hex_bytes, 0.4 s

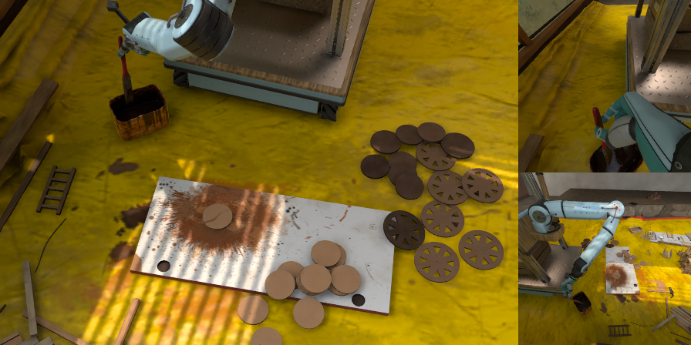R -376 1440 1412, -59 80 4, 42 27 87, 2, tips 18 36 124, 15 61 126, 7 45 62, -10 43 56, -22 42 51. Camera 1680, 0 82 57, 100 0 0

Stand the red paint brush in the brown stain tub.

629849A9D81068C7D0FFF8068417E680C7BD7DB800800800800800800800800800
